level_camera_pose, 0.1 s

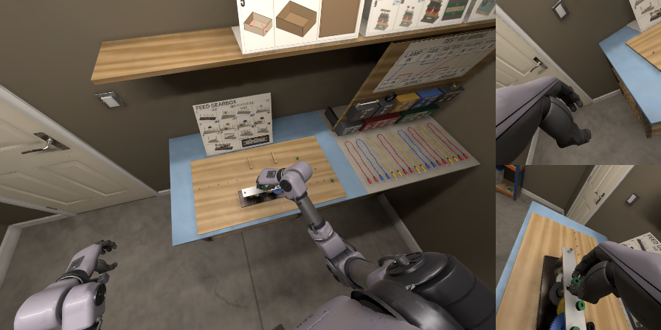R 79 732 271, -1 100 2, -96 -2 27, 7, tips 15 36 124, 22 60 125, 5 55 125, -12 43 56, -28 40 50. L -477 665 -10, 0 100 0, 49 0 -87, 44, tips 15 -18 124, 23 -76 126, 5 -76 125, -13 -76 122, -34 -77 109. Base. Head -29 62. Camera 871, 0 88 47, 100 0 0
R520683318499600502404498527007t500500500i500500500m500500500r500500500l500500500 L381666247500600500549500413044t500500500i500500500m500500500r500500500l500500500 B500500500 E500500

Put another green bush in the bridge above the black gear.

R520684318498600503404497527000t501511496i500494498m500494497l500499500 Lt500501500 E500499
